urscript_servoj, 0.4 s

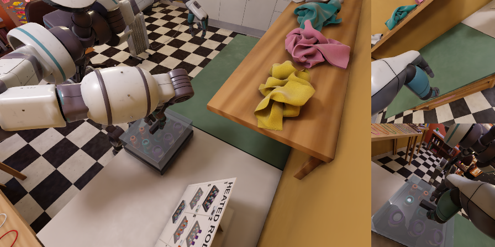R joints -32 142 64 103 137 -95 -121, 602 -150 150, 0 -2 -100, -100 4 0, 31, tips 21 29 153, 30 81 155, 6 81 155. L joints 136 104 -78 138 84 -76 35, 492 447 240, -1 1 -100, -100 1 1, 22, tips 21 -28 153, 22 -87 155, 9 -55 93. Torso joints 291. Base. Camera 960 -480 722, -33 53 -78, 87 50 -3
servoj([-0.5589, 2.4776, 1.1229, 1.8008, 2.3832, -1.6561, -2.1074]) # right
rq_move(188) # right
set_thumb([0.021, 0.029, 0.153]) # right
set_index([0.030, 0.081, 0.155]) # right
set_middle([0.006, 0.081, 0.155]) # right
servoj([2.3731, 1.8176, -1.3673, 2.4056, 1.4607, -1.3273, 0.6044]) # left
rq_move(208) # left
set_thumb([0.021, -0.028, 0.153]) # left
set_index([0.022, -0.087, 0.155]) # left
set_middle([0.009, -0.055, 0.093]) # left
set_torso([0.291])
set_base([0.000, 0.000, 0.0000])

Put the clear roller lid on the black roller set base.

servoj([-0.5224, 2.4246, 1.1263, 1.8287, 2.3965, -1.6896, -2.1167]) # right
rq_move(143) # right
set_thumb([0.022, 0.020, 0.153]) # right
set_index([0.030, 0.093, 0.155]) # right
set_middle([0.006, 0.093, 0.155]) # right
servoj([2.3735, 1.8174, -1.3665, 2.4067, 1.4606, -1.3283, 0.6054]) # left
set_base([0.000, 0.000, -0.0001])
